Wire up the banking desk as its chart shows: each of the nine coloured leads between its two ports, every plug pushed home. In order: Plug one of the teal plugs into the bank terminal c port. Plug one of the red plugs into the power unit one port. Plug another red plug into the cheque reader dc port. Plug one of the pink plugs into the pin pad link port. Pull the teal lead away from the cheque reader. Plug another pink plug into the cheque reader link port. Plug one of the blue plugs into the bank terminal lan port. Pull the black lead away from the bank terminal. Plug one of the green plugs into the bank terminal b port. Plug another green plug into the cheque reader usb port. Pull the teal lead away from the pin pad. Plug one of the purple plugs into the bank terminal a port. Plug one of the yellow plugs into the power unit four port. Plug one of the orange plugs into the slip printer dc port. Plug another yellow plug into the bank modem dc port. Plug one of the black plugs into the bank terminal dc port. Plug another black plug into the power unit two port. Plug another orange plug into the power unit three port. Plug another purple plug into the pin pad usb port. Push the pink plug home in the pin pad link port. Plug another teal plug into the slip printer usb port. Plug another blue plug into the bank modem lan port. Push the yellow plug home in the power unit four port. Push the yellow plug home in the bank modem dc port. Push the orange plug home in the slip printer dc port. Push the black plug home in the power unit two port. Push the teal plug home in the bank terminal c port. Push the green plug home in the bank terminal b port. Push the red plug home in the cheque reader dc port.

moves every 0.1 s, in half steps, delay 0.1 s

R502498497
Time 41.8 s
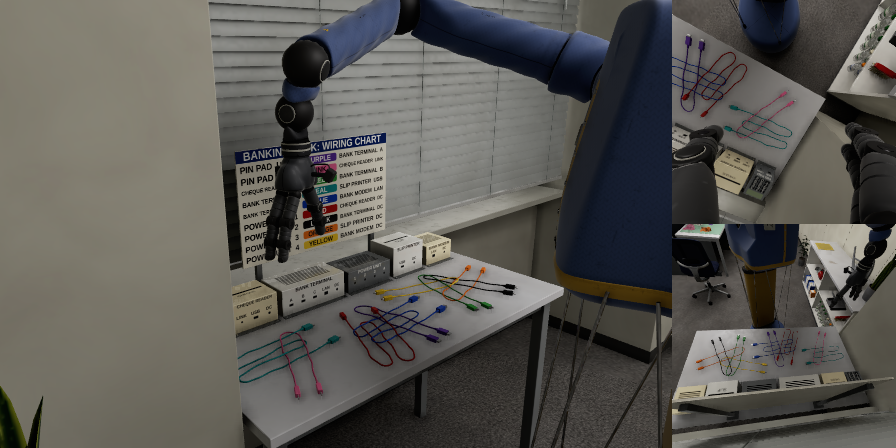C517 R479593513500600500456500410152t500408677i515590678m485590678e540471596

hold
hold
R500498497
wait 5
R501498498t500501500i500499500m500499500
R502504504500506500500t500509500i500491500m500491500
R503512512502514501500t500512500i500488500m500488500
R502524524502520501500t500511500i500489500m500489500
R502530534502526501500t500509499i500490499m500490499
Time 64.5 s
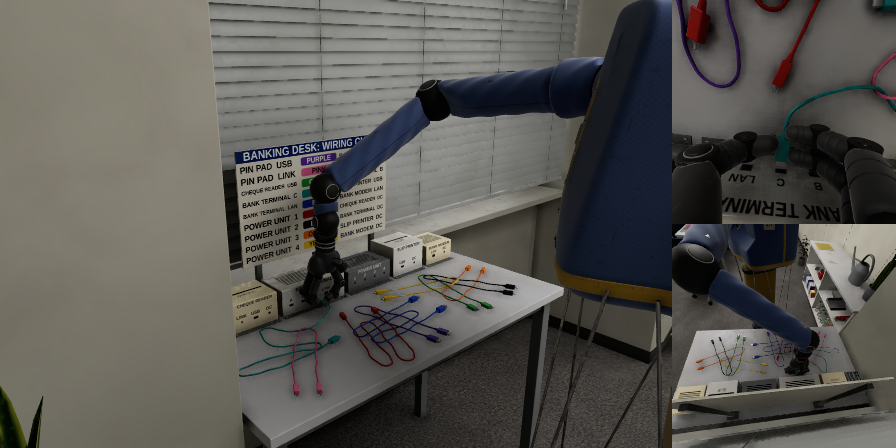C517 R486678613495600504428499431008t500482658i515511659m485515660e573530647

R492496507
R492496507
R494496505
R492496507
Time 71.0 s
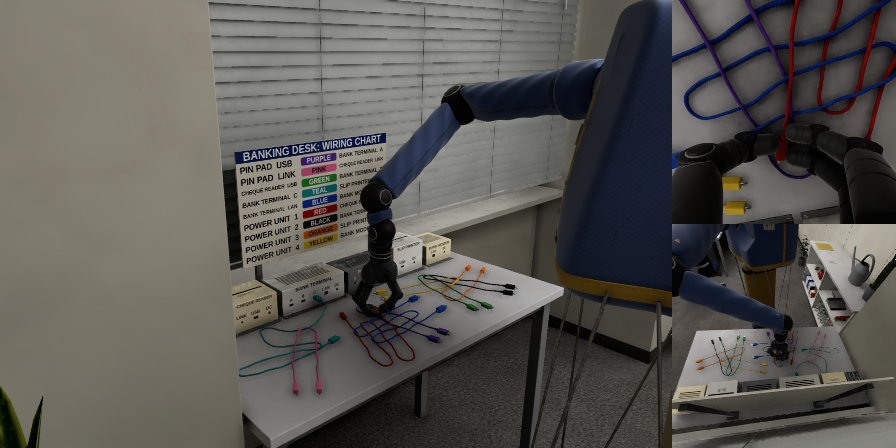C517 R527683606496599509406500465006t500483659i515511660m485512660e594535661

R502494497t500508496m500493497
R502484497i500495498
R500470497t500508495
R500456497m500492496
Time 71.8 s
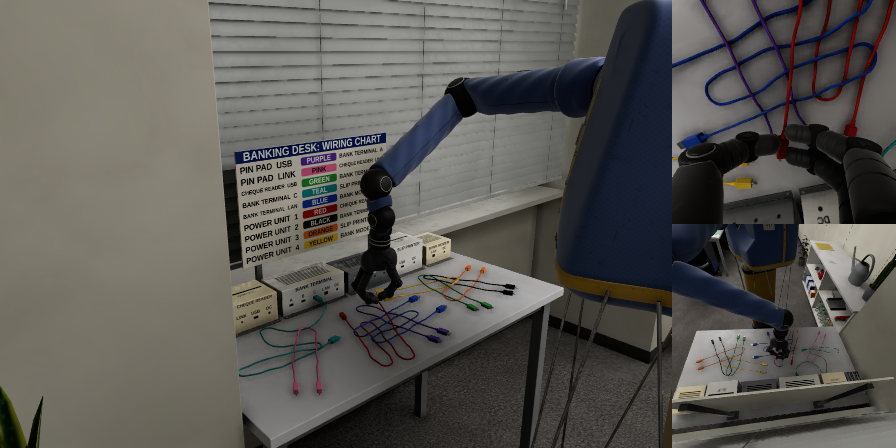C517 R526673609496599509407500465004t500484659i515510660m485512661e596529662

R477496568
R476496569
R479498562
R484502548e508500503
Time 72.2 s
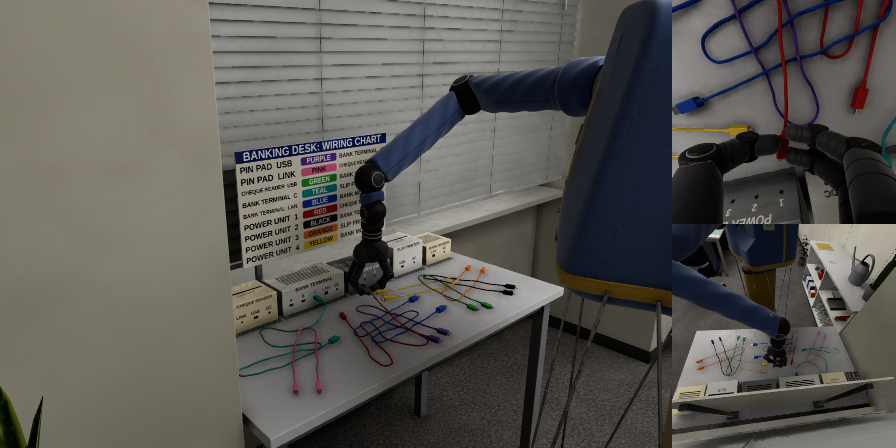C517 R521673623496600509406500465004t500484659i515510660m485512661e600528664

R489510532e498504499
R495522514e497514498
R499530502e494522495
R500530500
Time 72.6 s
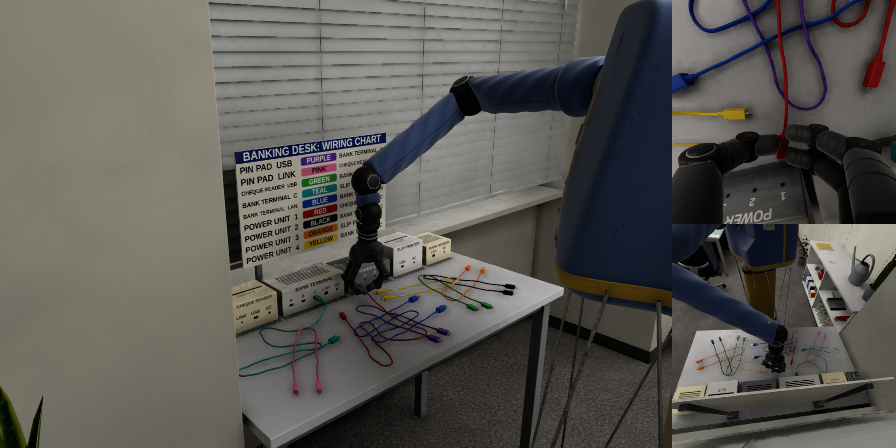C517 R519677629496600509406500465004t500484659i515510660m485512661e601528664

R501526498
R502520497
R501510498t500507497i500497498m500494497
R501504498t500501499i500503499m500501499
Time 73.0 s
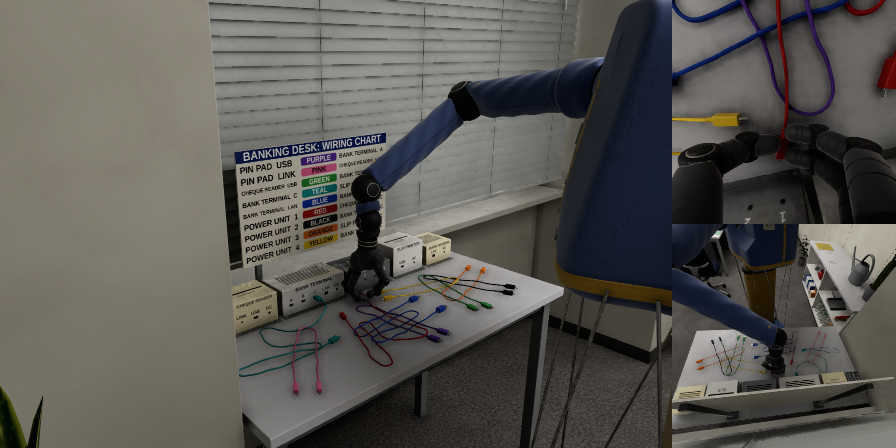C517 R519682630496599509406500465004t500484659i515510660m485512660e600532664

Rt500494500i500511500m500508500
Rt500491500i500513500m500511500
Rt500490501m500511501
Rt500495500m500506500
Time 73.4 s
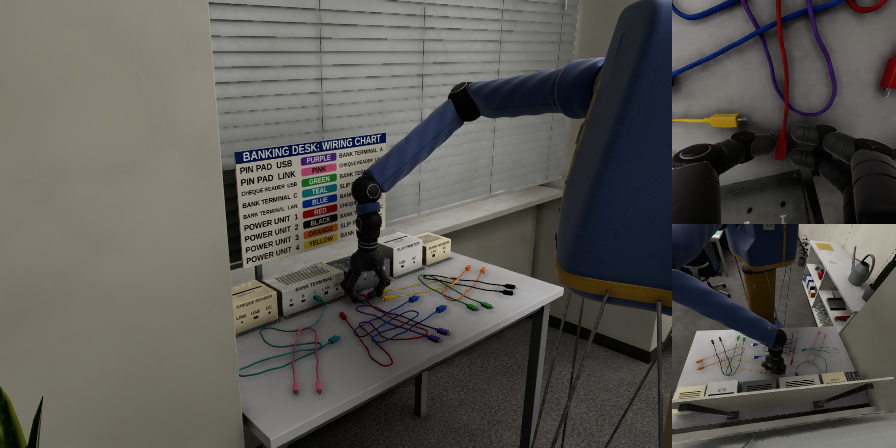C517 R519683630496599509406500465019t500478659i515520660m485520660e599533663

Rt500499500m500502500
hold
hold
hold
R503500500500502500500
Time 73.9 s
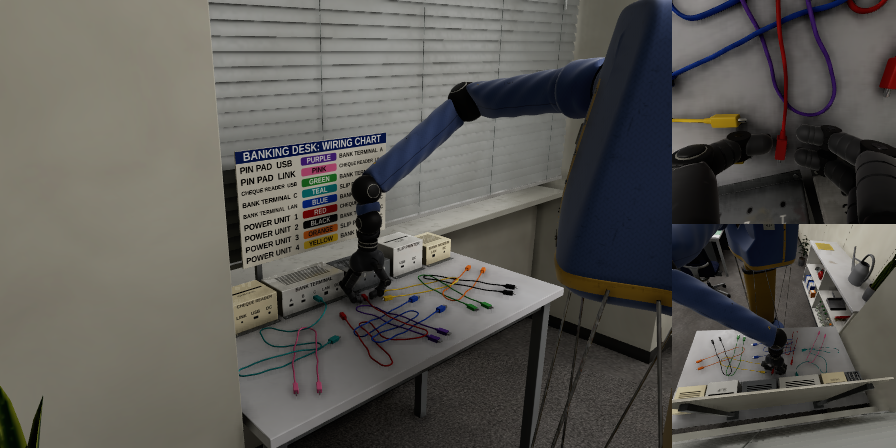C517 R519683630496599509406500465025t500475659i515523660m485523660e600533664

R506502502
R504504501500502500500
R503506500
R501504498
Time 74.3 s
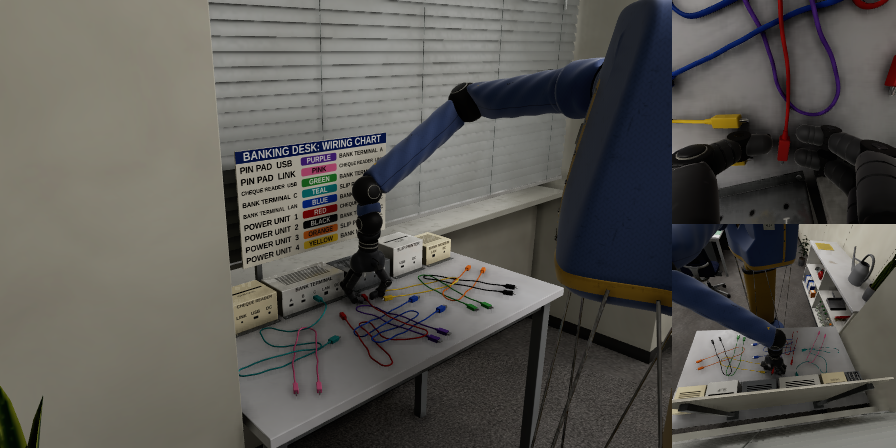C517 R519684630496600509406500466025t500475659i515523660m485523660e600533664

hold
Rt500505500i500497501m500496500
Rm500495500
Rt500505500
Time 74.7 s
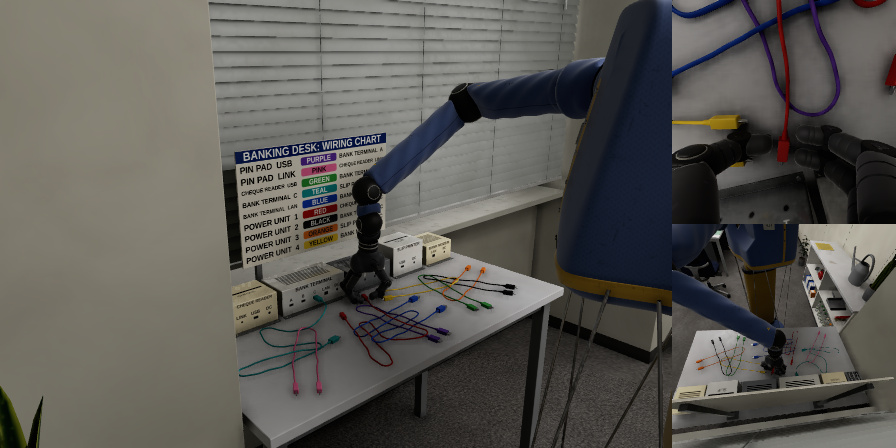C517 R519684630496600509406500466024t500476658i515522659m485523660e600534664

Rt500503500i500497501m500495500
Rm500495500
Rt500502501i500497502m500495500
Rt500503501i500497502m500495500
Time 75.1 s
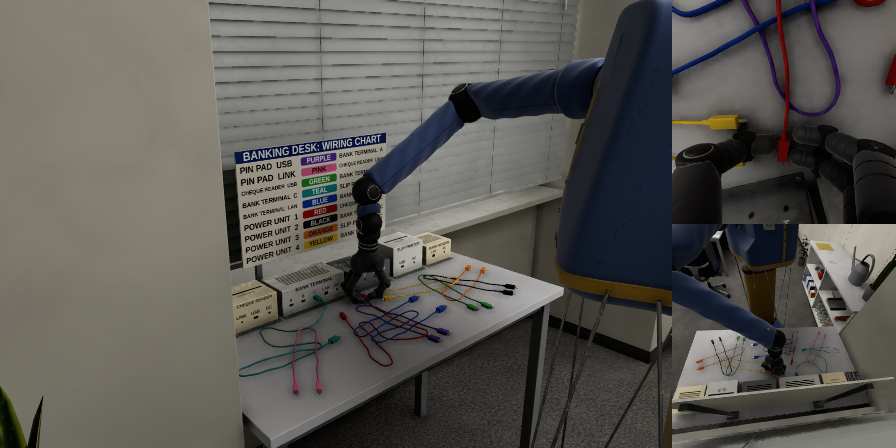C517 R519684630496600509406500466014t500481658i515519658m485517660e600534664

Ri500497502m500495500
Rt500498500i500497501m500501500
Ri500496501
Ri500496501m500501499
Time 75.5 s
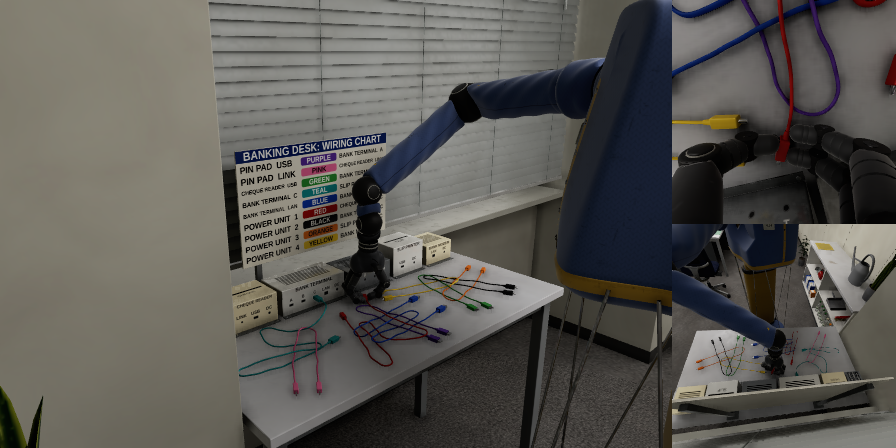C517 R519684630496600509406500466009t500483659i515515659m485514661e600534664

hold
Ri500497502
Ri500497501
Ri500496501
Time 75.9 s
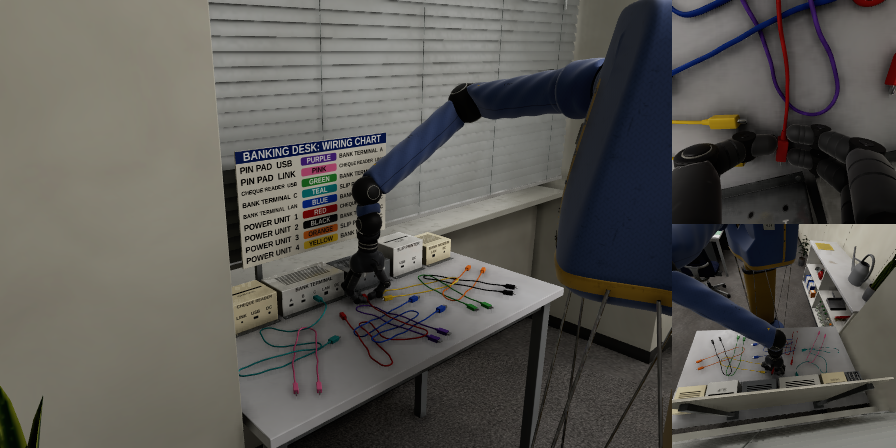C517 R519684630496600509406500466010t500481658i515512659m485515660e600534664

Rt500504499i500499500m500498499
Rt500509496i500497498m500493497
Rt500515492i500492495m500489494
Rt500515492i500490495m500488494
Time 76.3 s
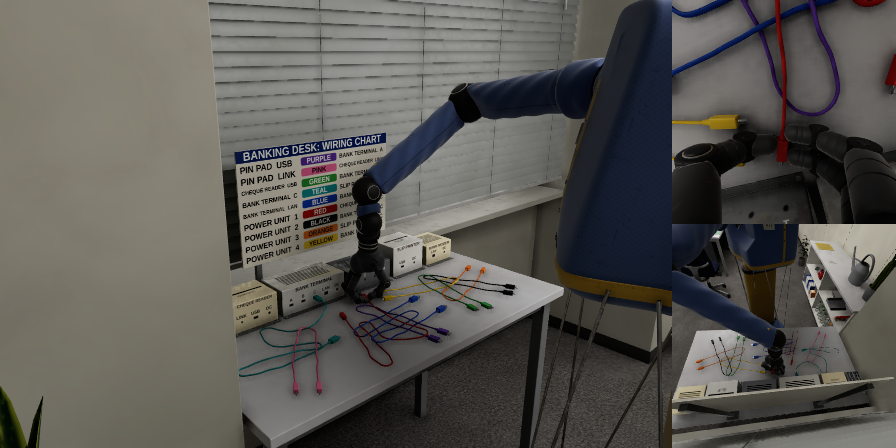C517 R519684630496600509406500466007t500482658i515510659m485514660e600534664

hold
hold
R502490497m500488494
R501480498
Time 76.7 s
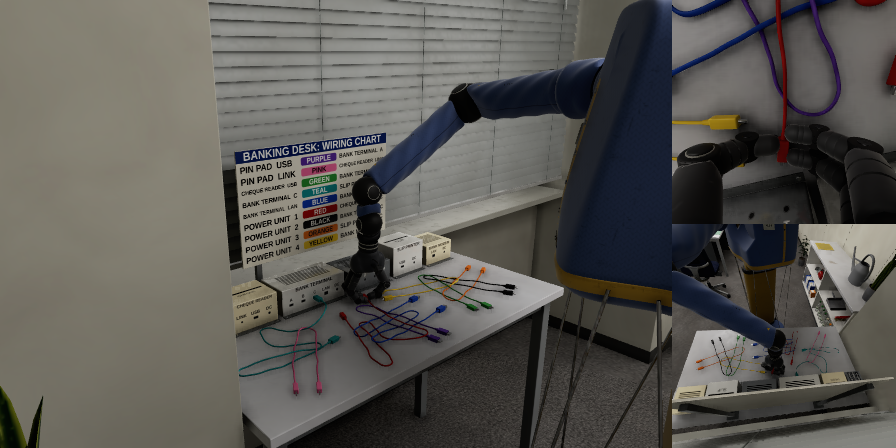C517 R519685630496600509406500466005t500484658i515510658m485514659e600534664

R500470500502498501500
R502468501502494501500e500478503
R504476505502482501500e506480505
R504486511503470502500
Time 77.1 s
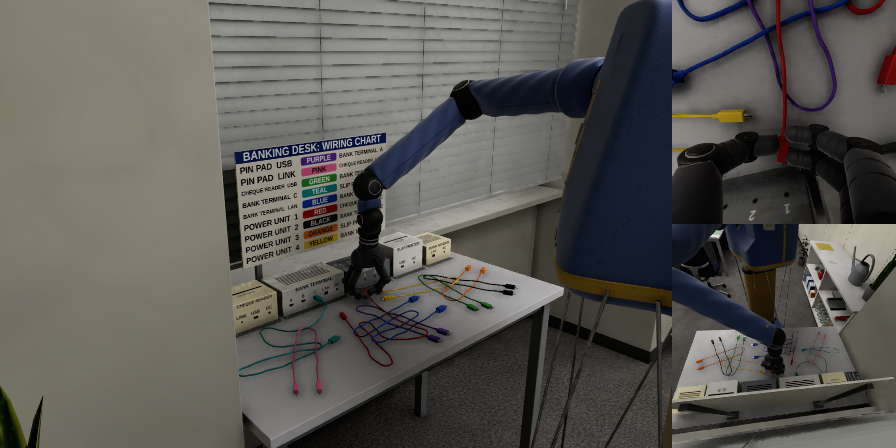C517 R519680631496599510407499464005t500484658i515510658m485514659e601530665

R507494518505466504500
R506498519504466505500
R498496523502472504500
R489496524503480502500
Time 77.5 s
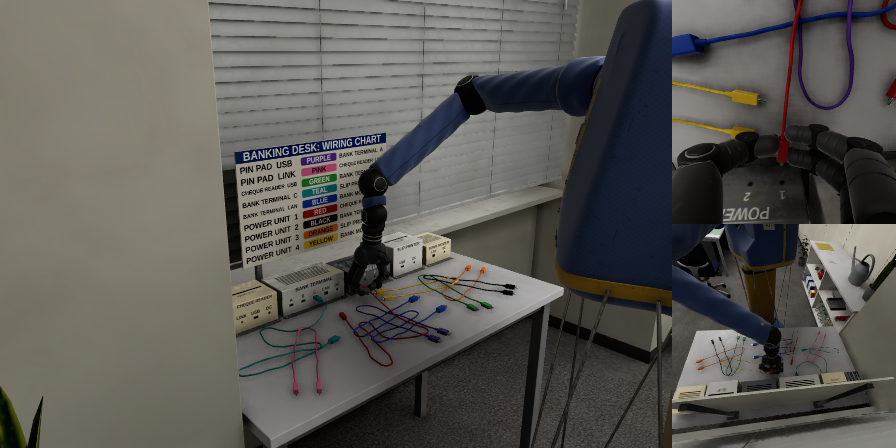C517 R520679634491599510418498443005t500484658i515510658m485514659e606528667

R487496518502490501500
R490496510
R495496504
hold
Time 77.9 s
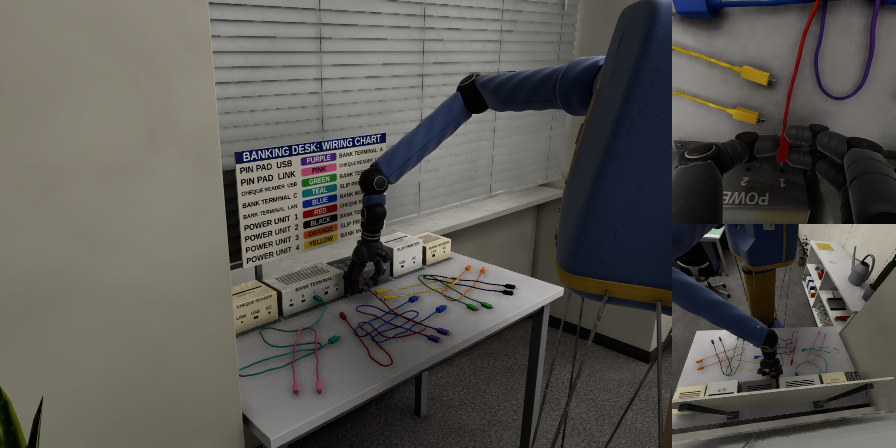C517 R518679639489599510423498436005t500484658i515510658m485514659e607527667

hold
hold
hold
R497496500497498498500
R494496505495496496500e486494495
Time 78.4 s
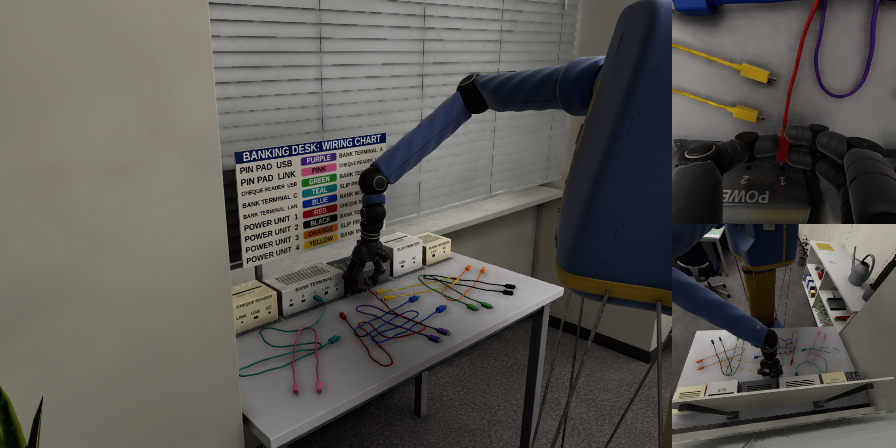C517 R518679639489599510423498436005t500484658i515510658m485514659e607527667

R492496507495498496500e486496495
R492496507e492502497
R495498506501500498500e497510498
R494496508e497508498
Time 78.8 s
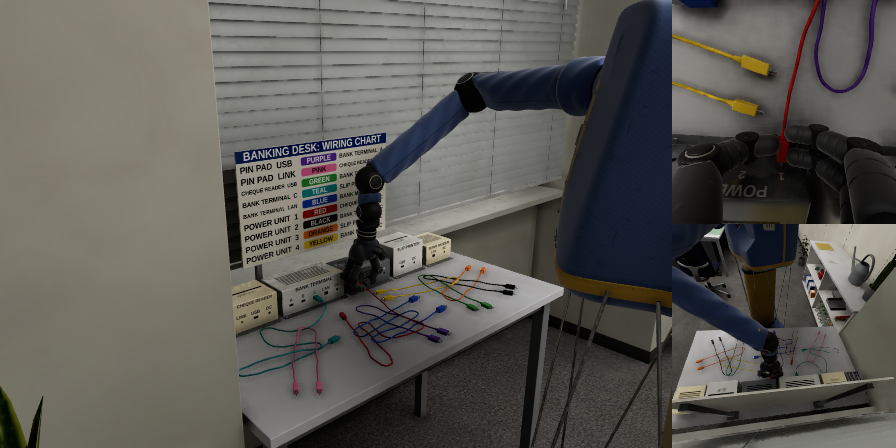C517 R516678641491599507424498435005t500484658i515510658m485514659e605526666

Re492502497
hold
hold
hold
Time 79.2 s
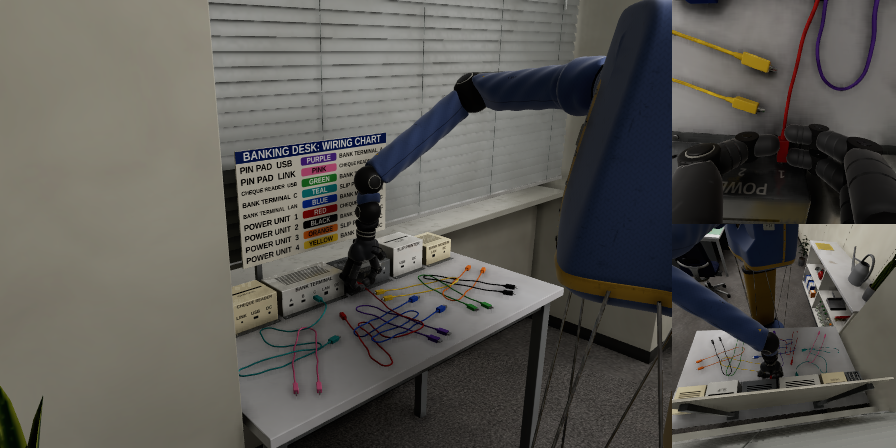C517 R516678641491599508424499435005t500484658i515510658m485514659e604526666

R494496508
R492496511501502498500
R488496513
R488498513501502498500
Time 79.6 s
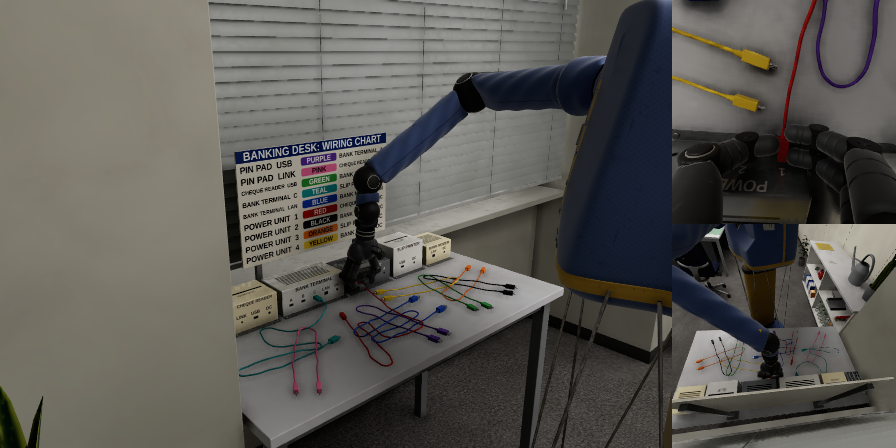C517 R515678642492599508424499435005t500484658i515510658m485514660e603526666

hold
hold
hold
R495498506t500512493i500491496m500489495
R498496503t500505497i500499499m500496498
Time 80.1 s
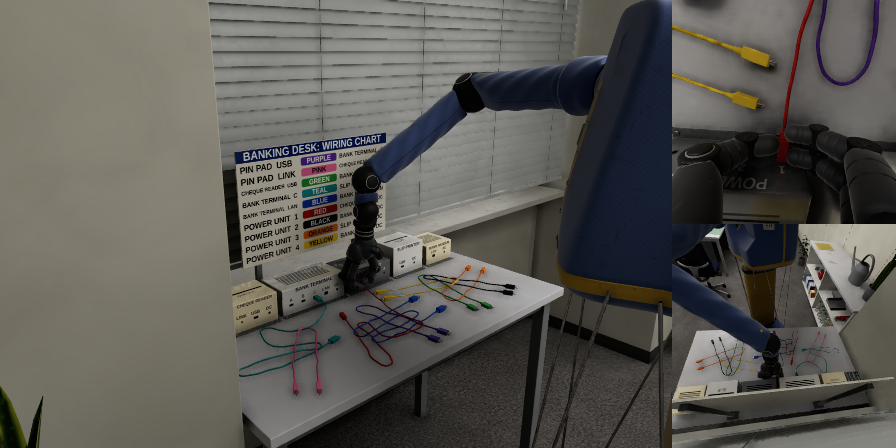C517 R515678642492599508424500435005t500484658i515510658m485514659e603526665

R500496500t500497500i500508501m500504500
R501496498t500494501i500511502m500507501
Rt500493501i500511502m500507500
R500494497i500506501m500507501
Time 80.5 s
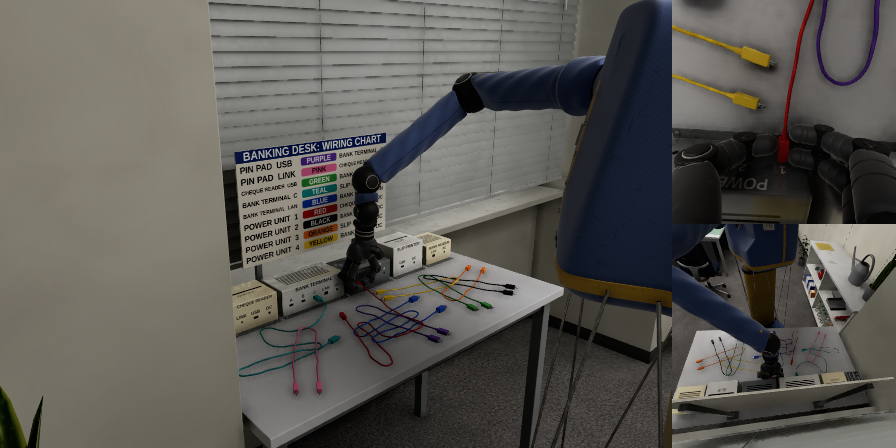C517 R515678643492599508424500435014t500480658i515517660m485517659e603526666

R501486496t500498500m500506501
R502478494m500505501
R509470484t500501500
R513466472t500498500i500502500m500503500
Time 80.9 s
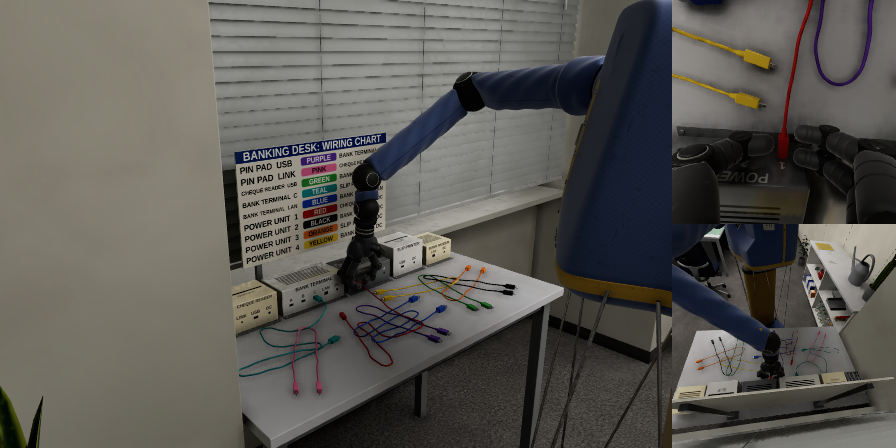C517 R515676642493599508424500435022t500477658i515521660m485523660e604525666

R503470460500506500500t500498500m500501500
R488476446501510498500m500499500e470496487
R471484426500514497500e442500474
R458490413498518499500m500499500e434510468
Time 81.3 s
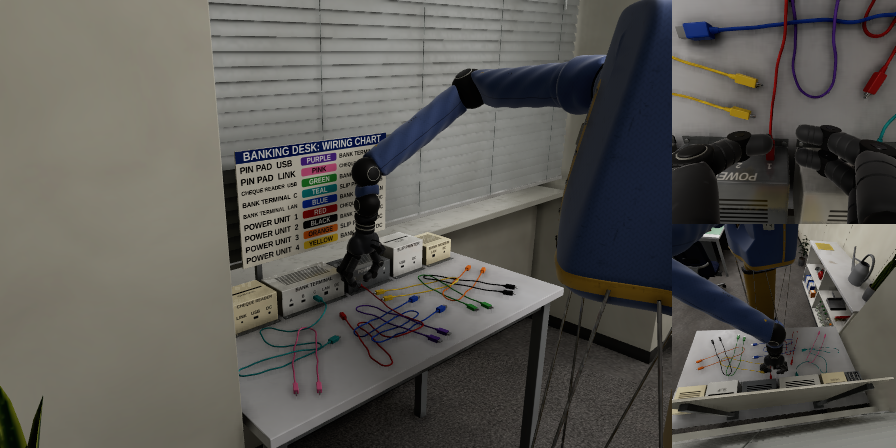C517 R514670632493599509420500439025t500476658i515523660m485524660e602523666

R456496412500518500500e434516465
R459496417500518500500e435516464
R467502428500516500500e442522464
R469504437500514500500e451518468
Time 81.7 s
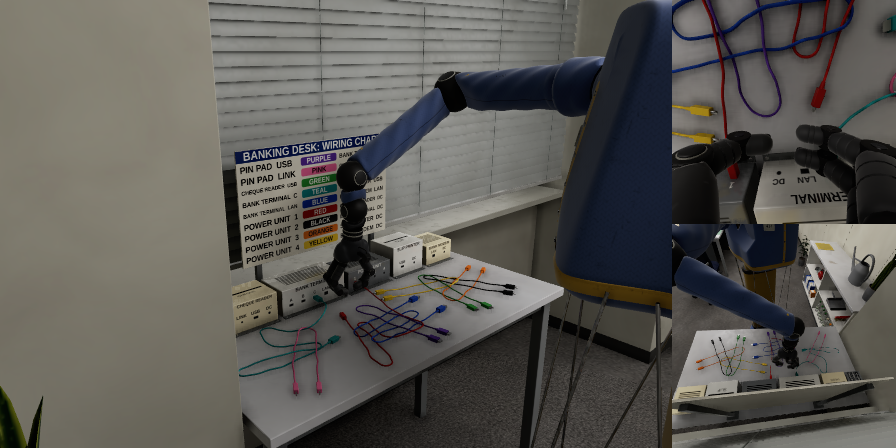C517 R505670614495599509413500451025t500475658i515523660m485523660e588525658

R476504449500510500500
R484510461500508500500
R486500475
R493500482500502500500
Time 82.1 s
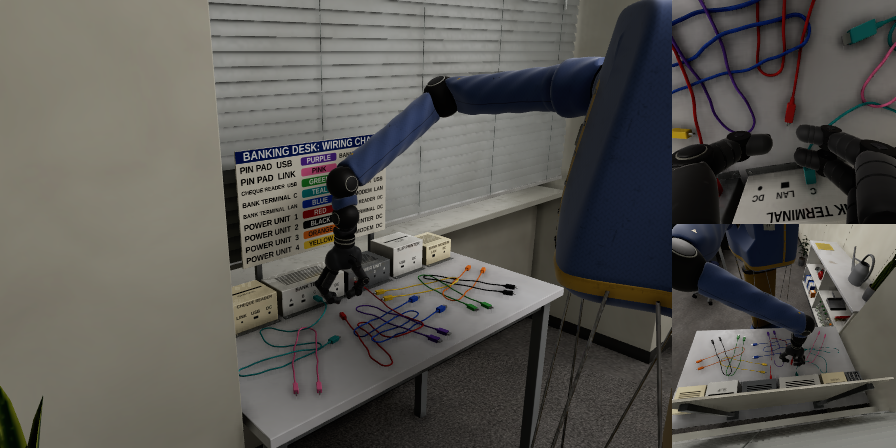C517 R500672605495599510409500458025t500475658i515523660m485523660e579528652

R497498490
hold
hold
hold
R502502494500502500500
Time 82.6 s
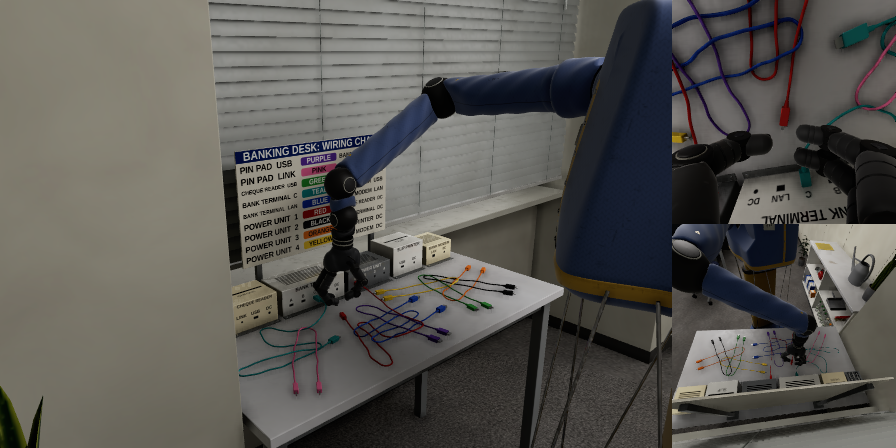C517 R500672604496599510409500458025t500475658i515523660m485523660e577529651

R504510488
R508520479500504500500
R510528473500506500500
R510534473
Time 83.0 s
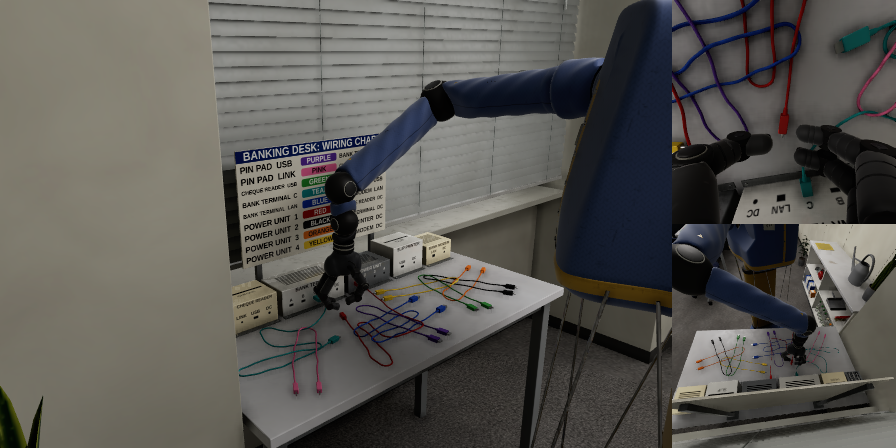C517 R501676601496599510408500460025t500475658i515523660m485523660e576531650

R507532478500504500500
R505530484e493520492
R503524492
R501516498
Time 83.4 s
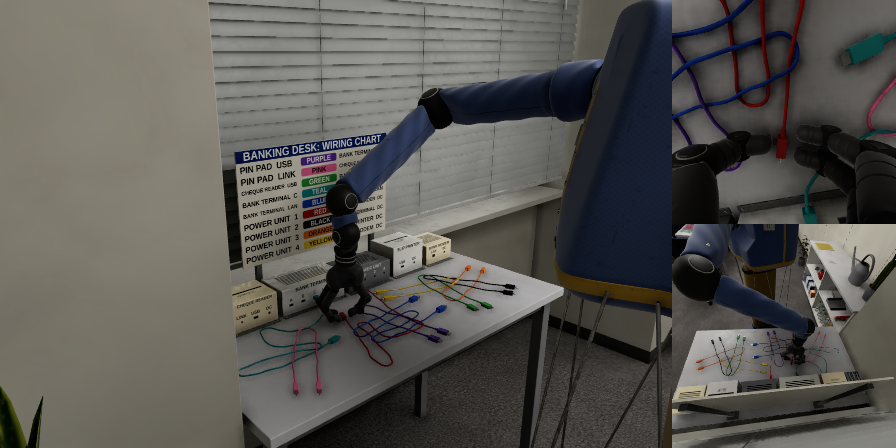C517 R502683597496599509407500462025t500475658i515523660m485523660e574536648

R501510498
hold
R504504498500500500500
Rt500505501i500497502m500495500
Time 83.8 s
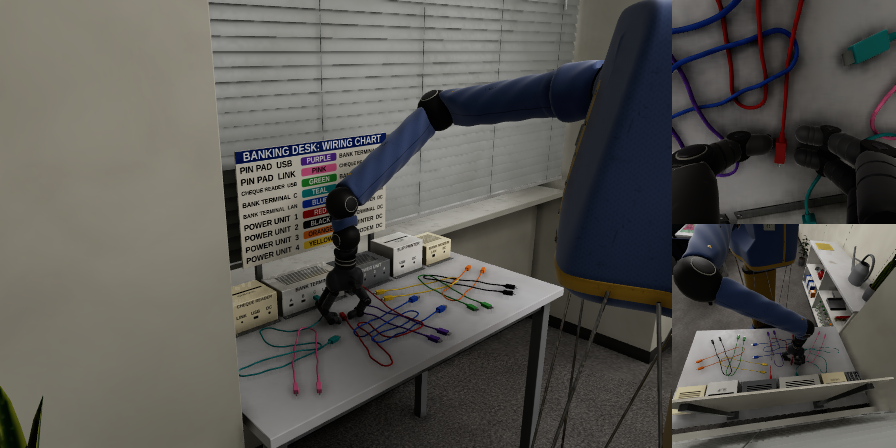C517 R501684597496600509407500462024t500475658i515522658m485523660e574538647

hold
Rm500495500
Rt500503500i500497501m500495500
Rt500503500i500497501m500495500
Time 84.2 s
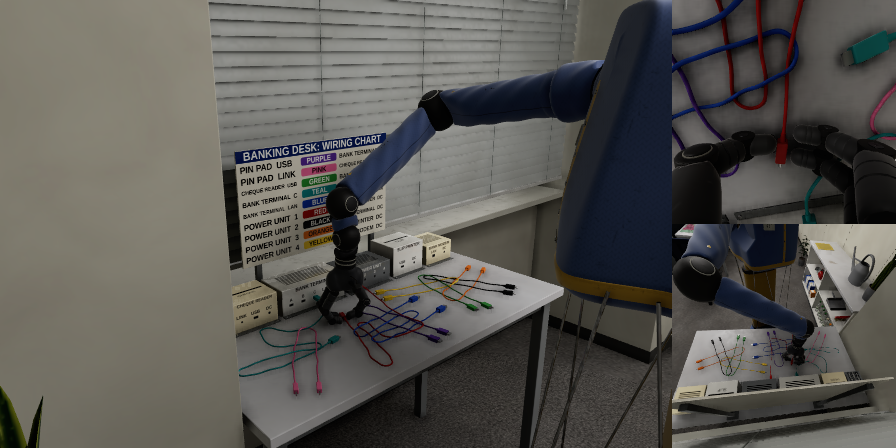C517 R502684597496600509407500462016t500480658i515519659m485518660e574538648

Ri500497501m500495500
R503504500t500503501i500497502m500495500
Rt500498501i500497502m500500499
Ri500497502m500501500
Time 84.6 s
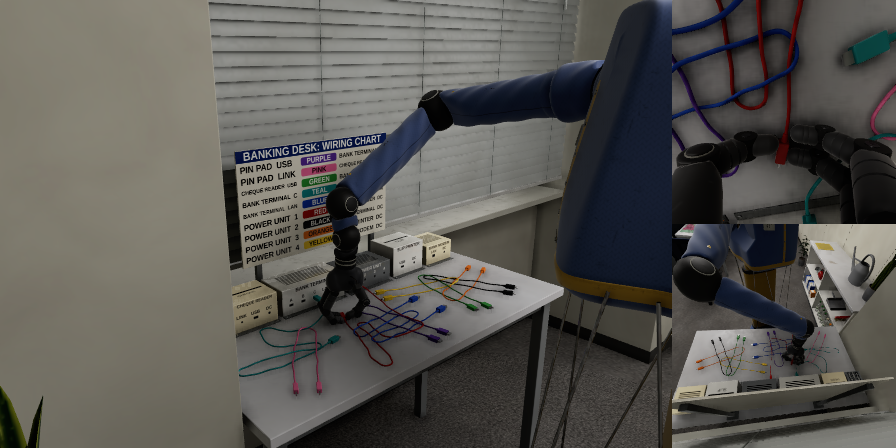C517 R502684597496600509407500462009t500483658i515516659m485514661e574538648

Ri500497501
Ri500497502
Ri500497502
Ri500497502
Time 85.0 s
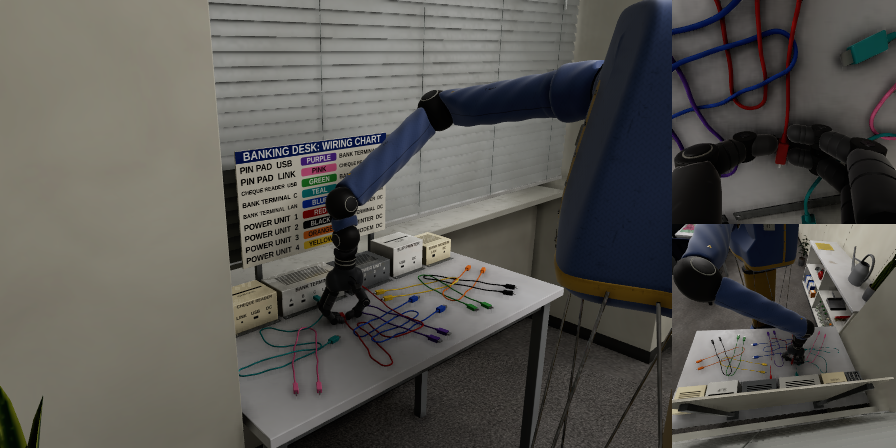C517 R501684597496600509407500462009t500481658i515512659m485515660e574538647

Ri500497502
Ri500496501
hold
Rt500503499i500499500m500497499
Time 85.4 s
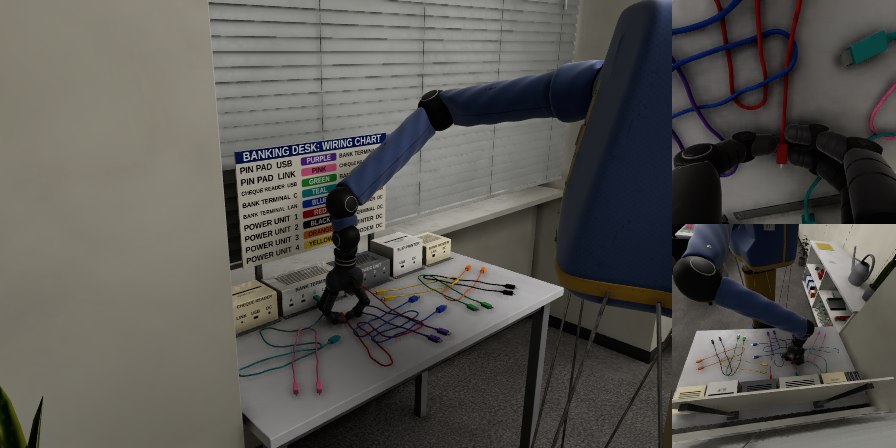C517 R501684597496600509407499463009t500481658i515509659m485515660e574538648

Rt500509496i500496498m500493496
Rt500514493i500492496m500488494
Rt500515492i500490495m500488493
Rm500488494
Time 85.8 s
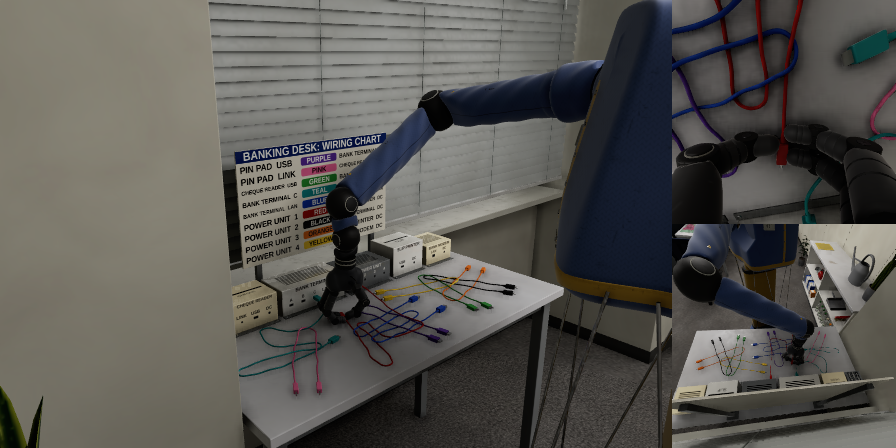C517 R501685597496600509407499462005t500484657i515509658m485513660e574538648

hold
hold
R504494498
R502480497
R500458497t500512494i500490496m500489495
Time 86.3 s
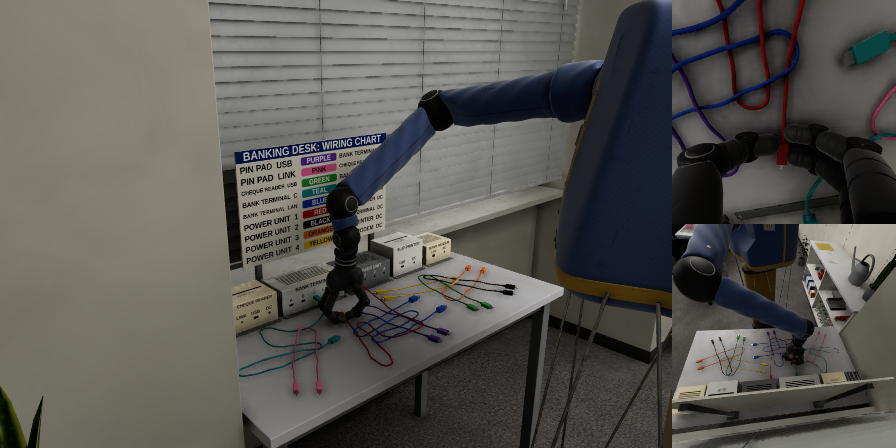C517 R502684597496600509407500462005t500484658i515509659m485513660e574538648

R498442496t500510495i500492497m500491496
R492438494500498500500e499460504
R484444488500496500500
R463462480500490500500
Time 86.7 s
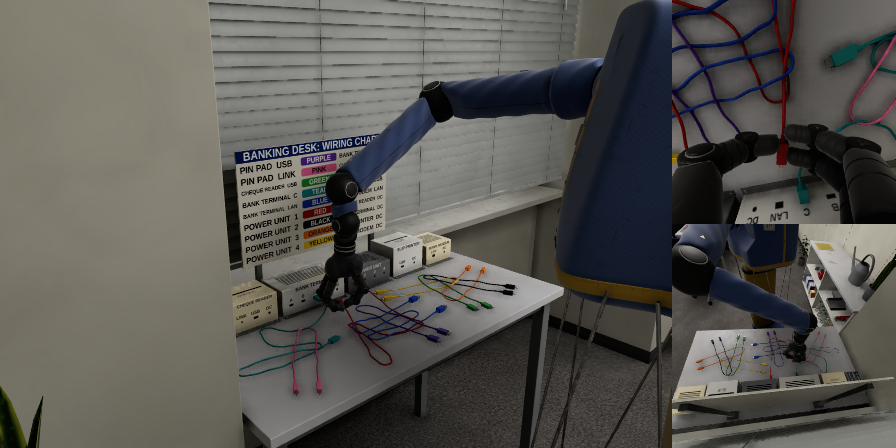C517 R500673597495599509408499461005t500484658i515509659m485514660e575531649

R444482471500486500500
R422492461500482500500
R406496452499478502500e433506440
R401500448499478502500e432504434
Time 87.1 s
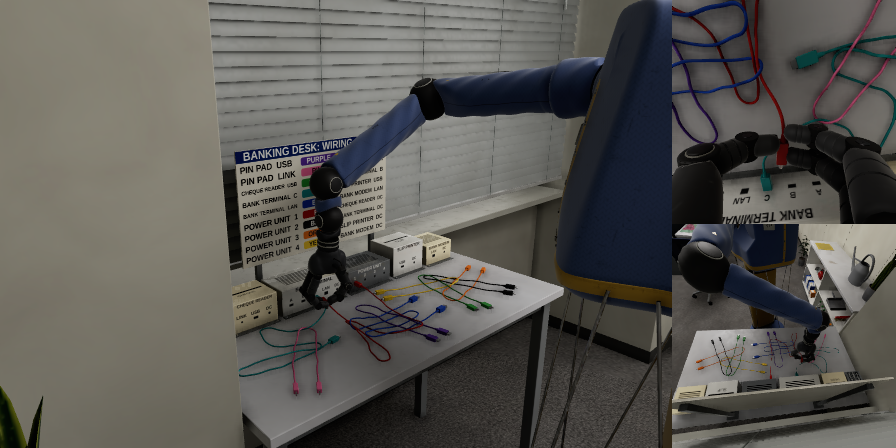C517 R486669590495600508413499451005t500484658i515509659m485514660e567529643

R406502452500478503500t500512494i500491496m500489495e438508436
R418504459499480504500t500513493i500490495m500488494e446514442
R431504469499484504500t500515491i500488493m500487493
R441510486499488502500
